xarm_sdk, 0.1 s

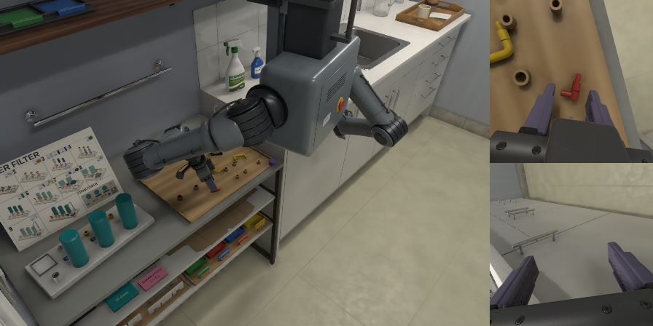R 19 -593 66, -4 -71 -70, -2 70 -71, 94. L 339 58 48, -21 -26 -94, -78 63 0, 44. Base. Camera -387 925 1118, 41 -64 -65, -84 -54 0
right.set_servo_cartesian([18.9, -592.8, 66.0, -134.4, -2.4, 178.9])
right.set_gripper_position(850)
left.set_servo_cartesian([339.4, 57.8, 48.1, 180.0, -19.8, -128.8])
left.set_gripper_position(398)
base.move(0.0, 0.0, 0.0)

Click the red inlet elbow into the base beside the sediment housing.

right.set_servo_cartesian([18.5, -593.0, 66.1, -134.4, -2.4, 178.9])
left.set_servo_cartesian([339.2, 57.6, 27.4, 180.1, -19.9, -129.2])
base.move(0.1, 0.0, 0.0)
